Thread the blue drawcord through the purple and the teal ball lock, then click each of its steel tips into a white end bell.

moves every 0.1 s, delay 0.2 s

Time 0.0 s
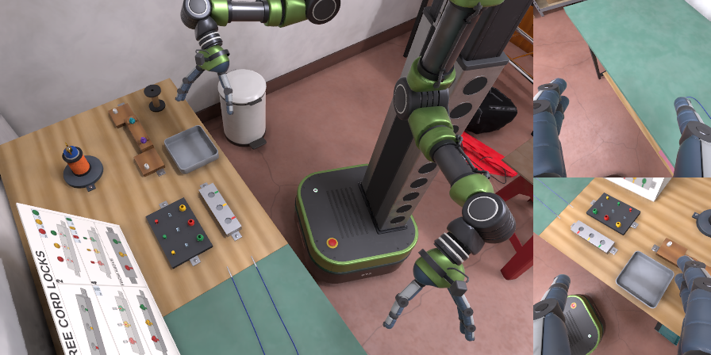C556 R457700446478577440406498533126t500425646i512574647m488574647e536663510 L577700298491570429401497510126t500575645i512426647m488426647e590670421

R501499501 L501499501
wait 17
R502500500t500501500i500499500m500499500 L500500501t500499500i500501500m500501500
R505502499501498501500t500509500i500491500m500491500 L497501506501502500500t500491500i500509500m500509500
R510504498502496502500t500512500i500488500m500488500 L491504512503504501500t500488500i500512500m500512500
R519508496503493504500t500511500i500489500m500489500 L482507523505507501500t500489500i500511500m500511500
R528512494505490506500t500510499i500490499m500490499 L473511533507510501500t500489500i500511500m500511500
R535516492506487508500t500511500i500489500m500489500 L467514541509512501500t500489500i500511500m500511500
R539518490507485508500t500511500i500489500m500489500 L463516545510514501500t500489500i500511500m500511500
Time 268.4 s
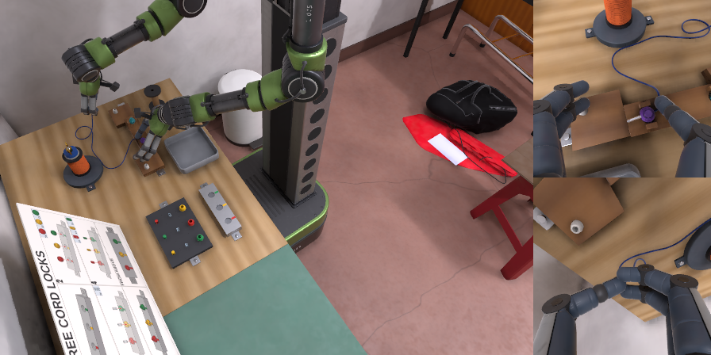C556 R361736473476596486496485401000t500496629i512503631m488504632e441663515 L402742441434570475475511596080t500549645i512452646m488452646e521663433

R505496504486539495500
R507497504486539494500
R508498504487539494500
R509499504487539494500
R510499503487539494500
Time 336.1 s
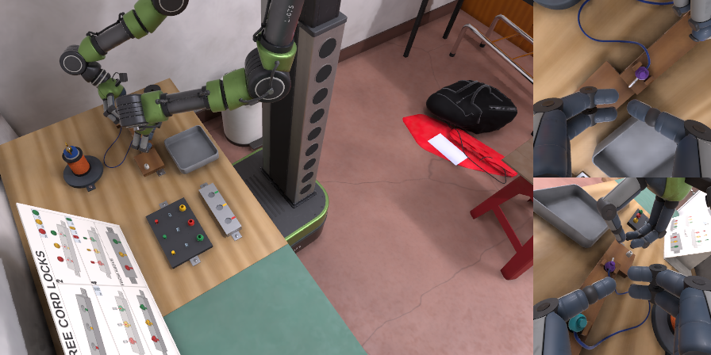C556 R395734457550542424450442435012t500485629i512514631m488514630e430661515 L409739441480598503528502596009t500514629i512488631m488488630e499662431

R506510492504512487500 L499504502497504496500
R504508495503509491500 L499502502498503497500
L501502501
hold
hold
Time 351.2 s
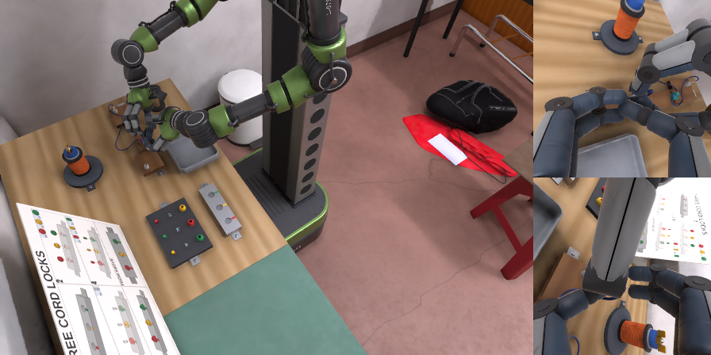C556 R409724435502545411472415456012t500485629i512514631m488513630e464662534 L413727434426567501477473593000t500505628i512496631m488497630e535662439

R501500500t500504500i500495500m500496501
R502500501t500505500
Rt500505500i500495500m500495500
Rt500505500i500494500m500494500
Rt500505500i500494500m500494500
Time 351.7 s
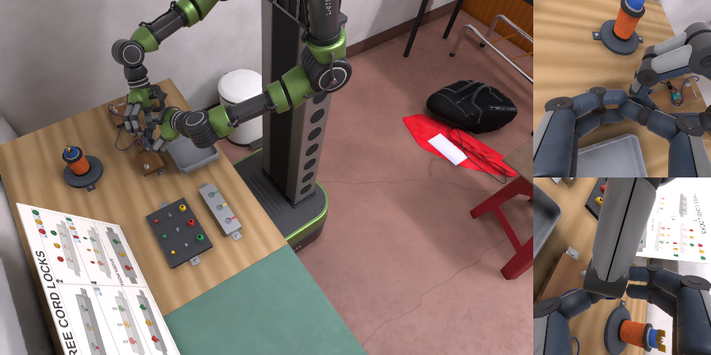C556 R409724435501545411472415456004t500489629i512510631m488510631e464662534 L413728434426567501476473593000t500505628i512496631m488497630e535662439

Rt500503500i500498500m500498500
Rt500502498i500498498m500499498
Rt500504496i500497497m500498497
Rt500506495i500495496m500496497
hold
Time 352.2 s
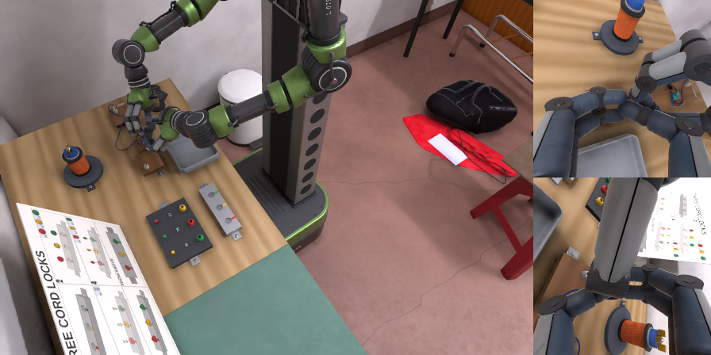C556 R409724435501545411472415456000t500493629i512506631m488505629e464662534 L413728434426567501477473593000t500505628i512496631m488497630e535662439

Rm500497499 L501500501
Rt500504498i500495497
hold
Lt500494496i500506496m500505497
Rt500505498m500498499 Lt500495497i500505497m500503498
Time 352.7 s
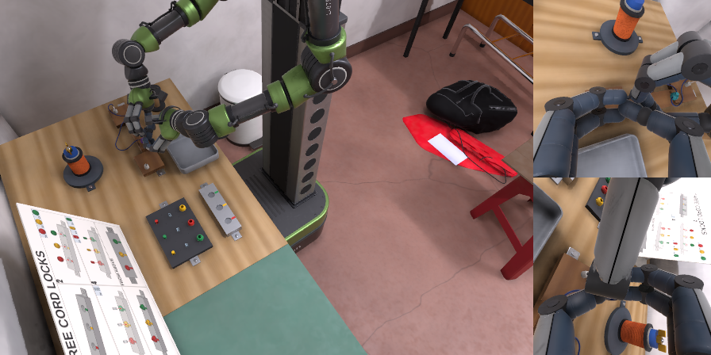C556 R409724435501545411472415456000t500494628i512506630m488503629e464662534 L413728434426567501477473593000t500505628i512496631m488497630e535662439

Lt500501499i500499498m500498499
Ri500495498 Lt500507501i500493500m500491501
Rm500497499 Lt500509502i500491500m500490501
Rt500504498m500498499 Lt500510503i500490501
Lt500505501i500495500
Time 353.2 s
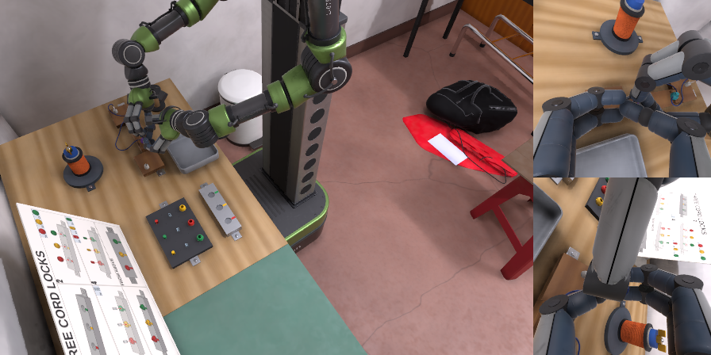C556 R409724435501545411472415456000t500495628i512506630m488503629e464662534 L413728434426567501476473593001t500510628i512492630m488491630e535662439

Ri500494497 Li500498500
Rm500497499
Rt500504498
Lt500502501
Rt500505498i500494497
L501499500
L504499498
L507500496
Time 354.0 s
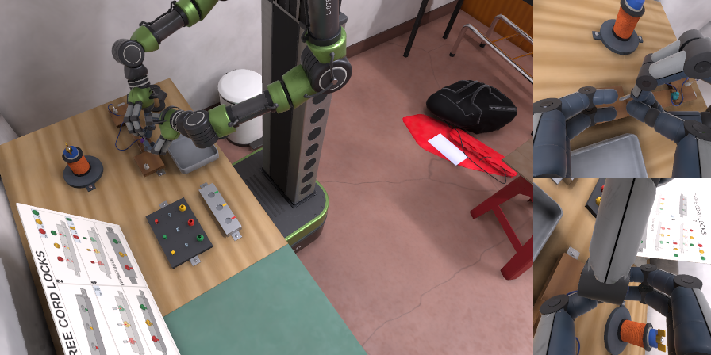C556 R409724435501545411472415456000t500495628i512506630m488503629e464662534 L413728434426567501477473593009t500513629i512487630m488487631e535662439

L510500495t500502501
L509500495t500499500
L507500496
hold
hold
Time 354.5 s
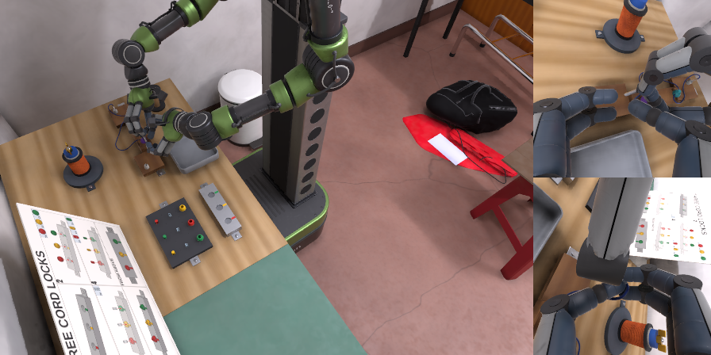C556 R409724435501545411472415456000t500495629i512506630m488503629e464662534 L416728432426567501477473593011t500515630i512487630m488487631e536661440

Rt500505497i500493496m500496498
hold
hold
hold
hold
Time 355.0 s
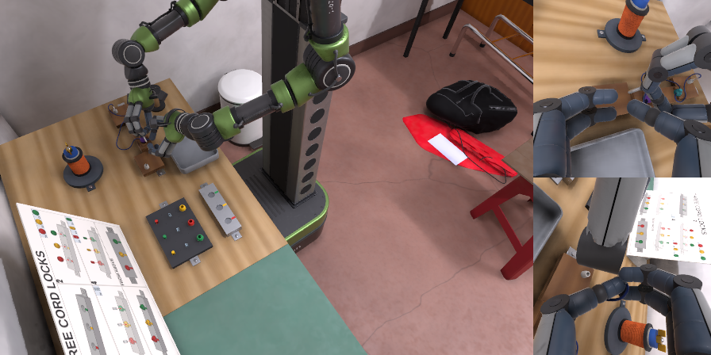C556 R409724435501545411472415456000t500495629i512505630m488502629e464662534 L416728432426567501477473593010t500514630i512487630m488487631e537661440

hold
hold
Rt500506496i500494497
hold
hold
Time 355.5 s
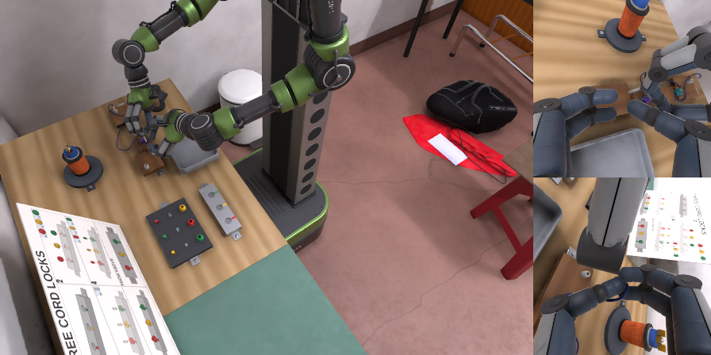C556 R409724435501545411472415456000t500495629i512505630m488502629e464662534 L416728432426567501477473593010t500514630i512487630m488487631e537661440

hold
R500501500502501502500 L502500496
R500502498505502503500 L503501490
R500505496510503505500 L504503479
R499507494515504507500 L506505470
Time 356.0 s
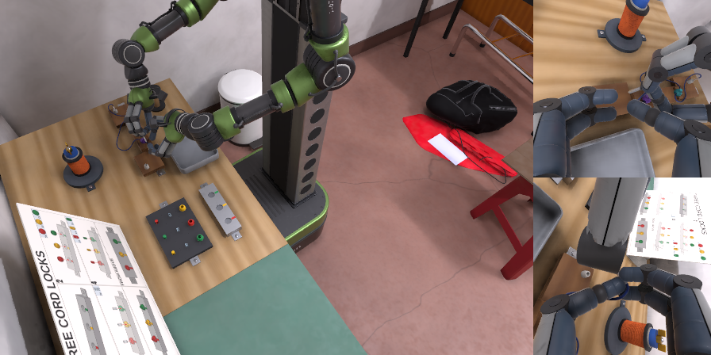C556 R409724435500546411472415455000t500495628i512506631m488502629e464662535 L416728431426567501477473593010t500514630i512487630m488487631e536661441

R498509493518505509500 L507507461
R498510491520506510500 L509509457
R498510491521507510500 L509509456
R498510491521507510500 L508507459
R499511492521507510500 L506506469
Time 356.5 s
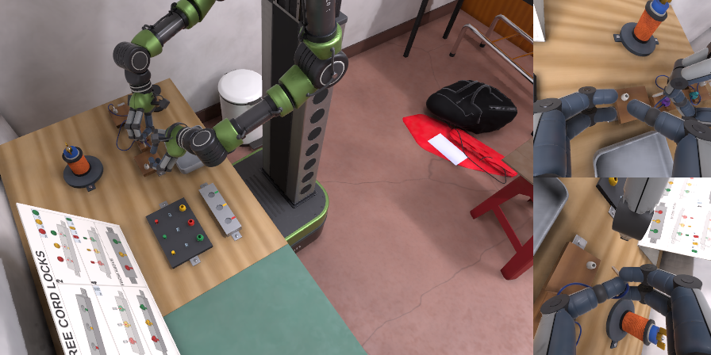C556 R408729432489564424478424439000t500495628i512506631m488502629e458663532 L419731417426567501477472593010t500514630i512487630m488487631e529662442

R499511492521506510500 L504504478
R499512492521506510500 L503502489
R499512493521506510500 L502500495
R499514493519506509500
R499516494516505507500
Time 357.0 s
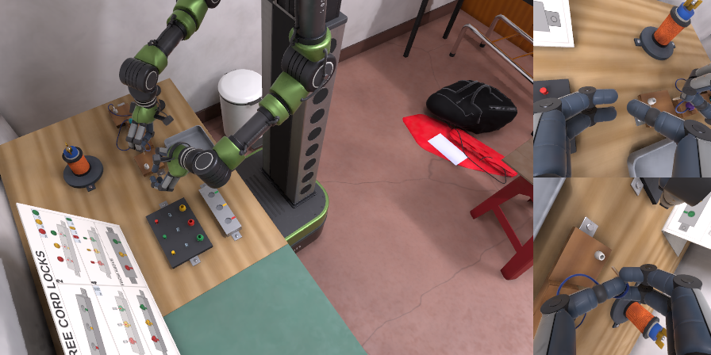C556 R407735429470582451481445419000t500495628i512506631m488502629e451664521 L421733406426567501477472593010t500514630i512487630m488487631e525663441

R500516496511503505500
R501513498506502503500
R501508500
hold
hold
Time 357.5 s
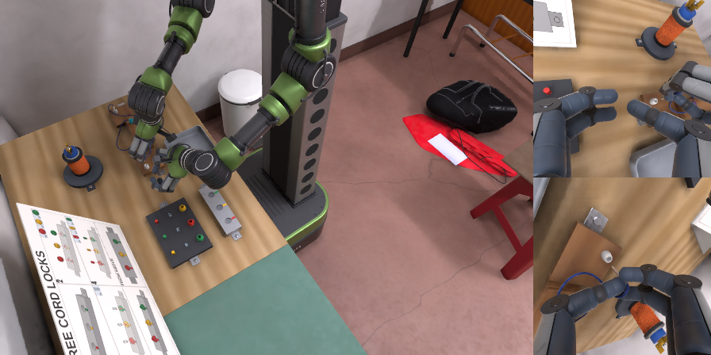C556 R406741427462586466481456412000t500495628i512506631m488502629e448663511 L421733406426567501476473593010t500514630i512487630m488487631e525663441

R500500501
hold
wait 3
R501501500
R501502500
R501504500
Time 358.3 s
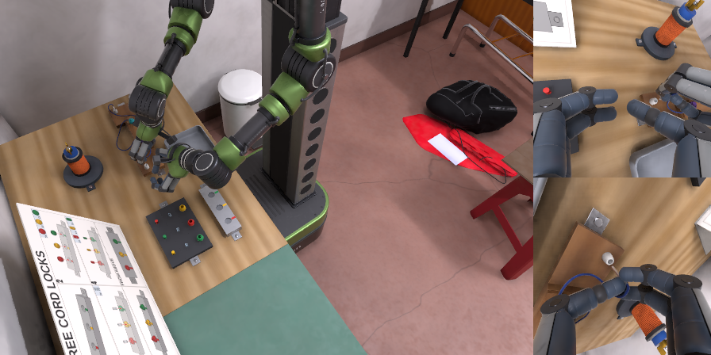C556 R406741427462586466481456412000t500495628i512506631m488502629e448663511 L421733406426567501476473593010t500514630i512487630m488487631e525663441

R501506500
R501507500
R501507500
R501507500
R501506500
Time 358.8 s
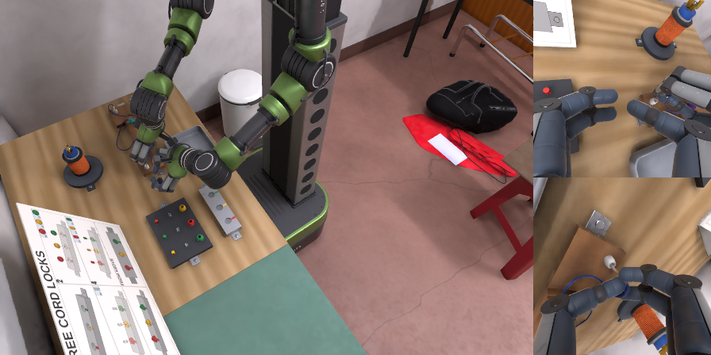C556 R406744427462586466481456412000t500495628i512506631m488502629e448663510 L421733406426567501476473593010t500514630i512487630m488487631e525663441

R500506500
R500505501
R500505501
R501503501
R501503501
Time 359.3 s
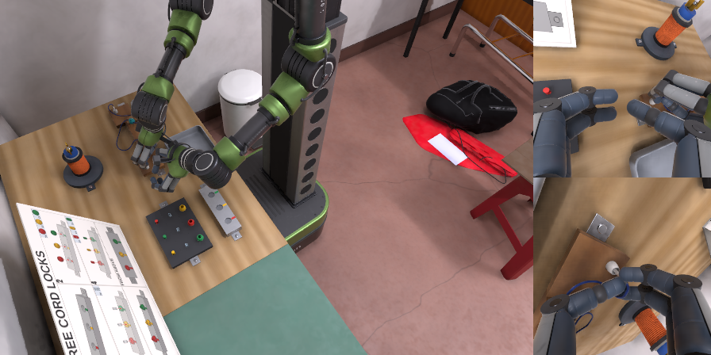C556 R406746427462586466481456412000t500495628i512506631m488502629e448662509 L421733406426567501476473593010t500514630i512487630m488487631e525663441

R501503501
hold
R500504501
hold
R501504501
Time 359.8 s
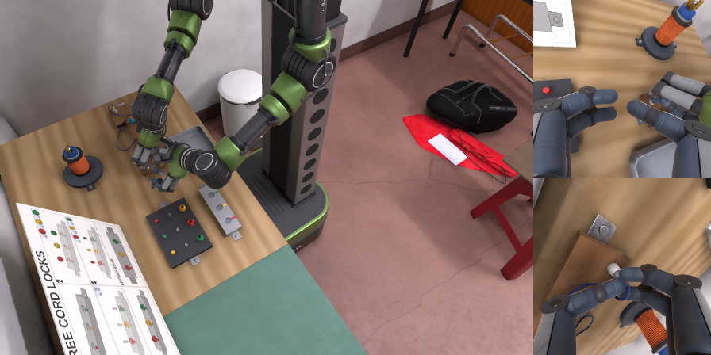C556 R406747427462586466481456412000t500496628i512506630m488502629e447662508 L421733406426567501477473593010t500514630i512487630m488487631e525663441

R501504501
R500499501
R501499501
hold
hold
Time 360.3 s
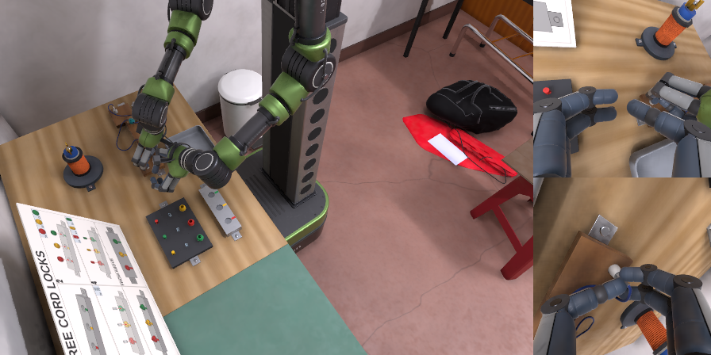C556 R406748427462586466480456412000t500496627i512506631m488502629e447662508 L421733406426567501477473593010t500514630i512487630m488487631e525663441

hold
hold
hold
hold
hold
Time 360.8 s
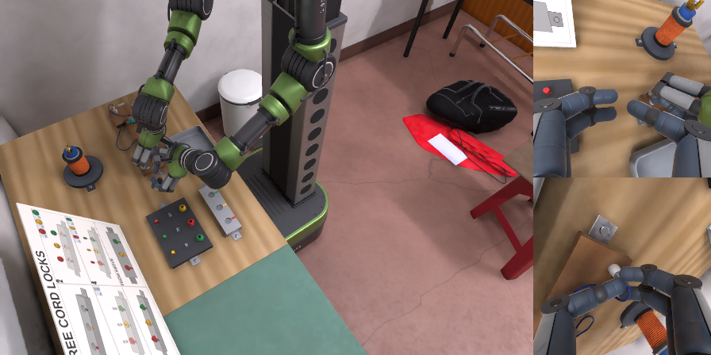C556 R406748427462586466480456412000t500496627i512506631m488502629e447662508 L421733406426567501476473593010t500514630i512487630m488487631e525663441

R501499501
R501497501
hold
R500498501
hold
hold
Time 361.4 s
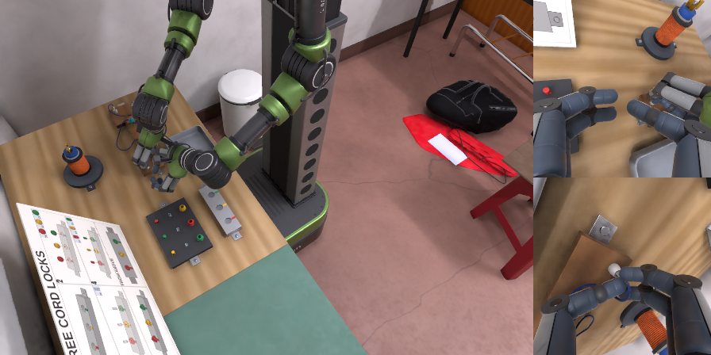C556 R406747427462586466481456412000t500496628i512506631m488502629e448662509 L421733406426567501476473593010t500514630i512487630m488487631e525663441

hold
R501500501t500504498i500494497m500497499 Lt500502500i500498500m500498500
R501501501t500501499i500498499m500499499
Rt500499500i500501500m500501500
R500501501t500498500i500502500m500502500 L501498501
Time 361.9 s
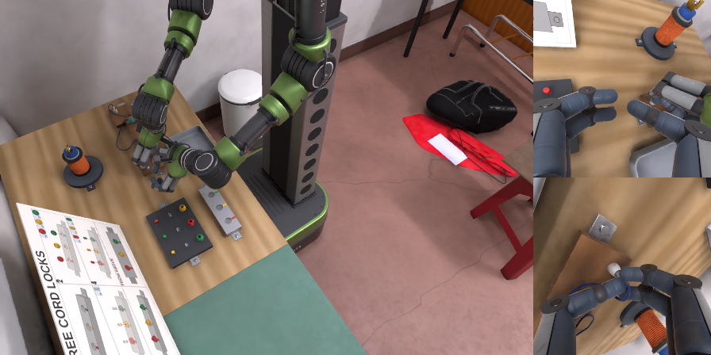C556 R406747427462586466481456412000t500495628i512506631m488502629e448662509 L421733406426567501476473593012t500515630i512486630m488486631e525663441

Rt500497500i500503500m500503500 L504495501
Rt500496500i500504500m500504500 L508492501
R502499500t500490501i500509499m500510501 L512487500
R504497499t500489501i500507499m500509501 L515482500
R508494498t500488502i500504500m500507501 L518479500
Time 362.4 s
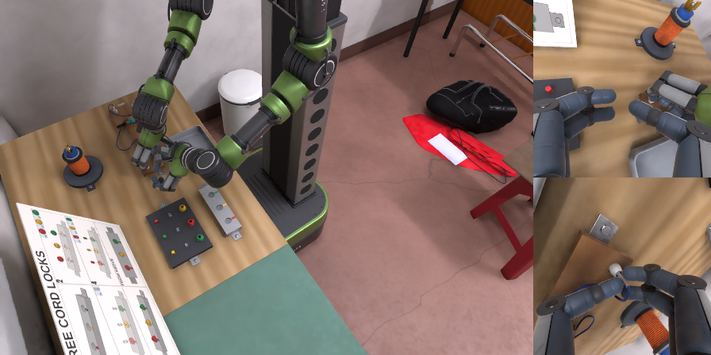C556 R406747427462586466481456412005t500489628i512513631m488510630e448662509 L424730406426567501477473593014t500516630i512485630m488485631e526663443

R512492497t500491502i500501500 L519478501
R514485496t500496501 L519478501
R515478495t500502500m500501500 L517480501
R514469499t500504500 L514484501
R513461504t500504500 L509489501
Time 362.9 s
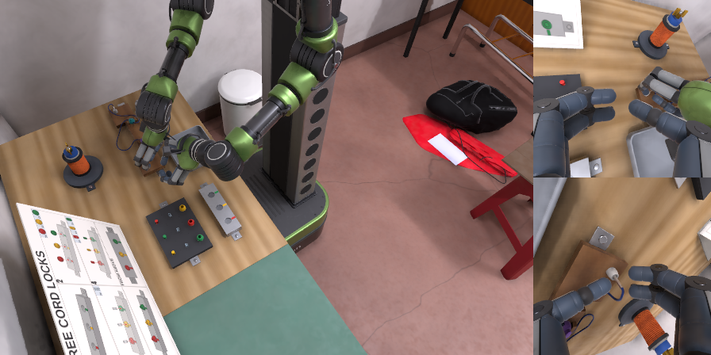C556 R411742425462586466480456412017t500481629i512515631m488515631e449663510 L431721406426567501477473593014t500516630i512485630m488485631e531661450

R511457514 L505493501
R509457525
R504460537
R500464547 L501499501
R496468555
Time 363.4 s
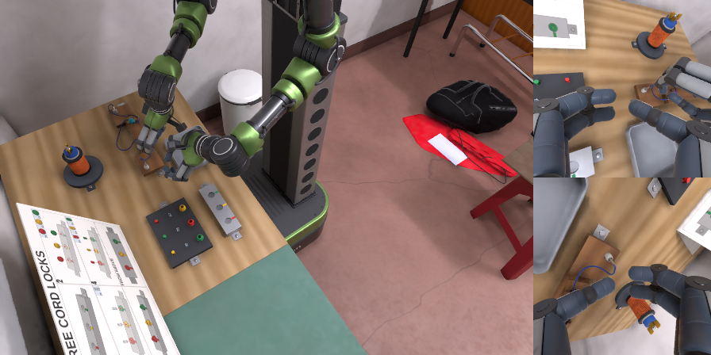C556 R415725434462586466481456412014t500484629i512515631m488515631e451664520 L433719406426567501477473593014t500516630i512485630m488485631e532660452

R493470560
R492473560
R493475556
R495480545
R497486532
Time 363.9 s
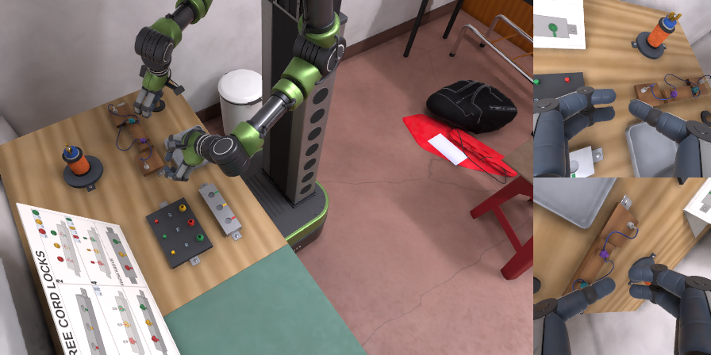C556 R412713457462586465481456412014t500484629i512515631m488515631e458662540 L433719406426567501477473593014t500516630i512485630m488485631e532660452

R498492518
hold
hold
hold
hold
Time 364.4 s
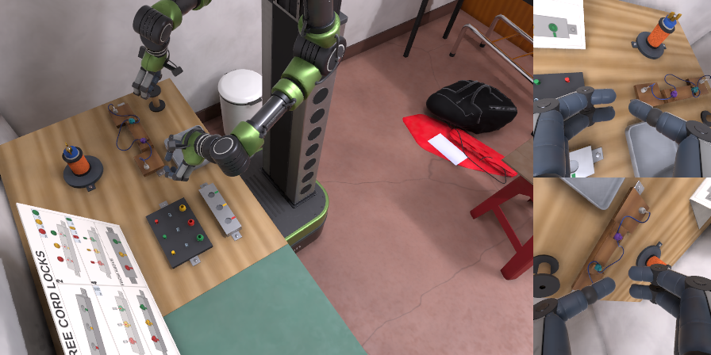C556 R411710463462586466481456412014t500484629i512515631m488515631e461660547 L433719406426567501477473593014t500516630i512485630m488485631e532660452

hold
hold
hold
hold
hold
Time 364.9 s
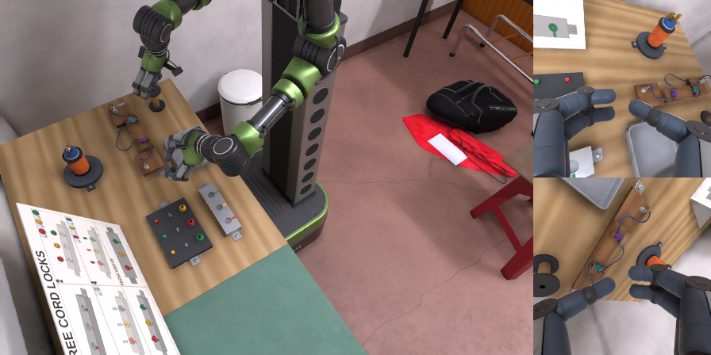C556 R411710463462586466481456412014t500484629i512515631m488515631e461660546 L433719406426567501477473593014t500516630i512485630m488485631e532660452

hold
hold
hold
hold
hold
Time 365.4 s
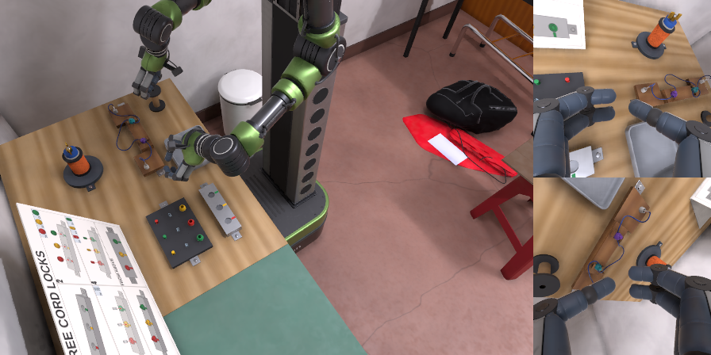C556 R411710463462586466481456412014t500484629i512515631m488515631e461660546 L433719406426567501476473593014t500516630i512485630m488485631e532660452

done
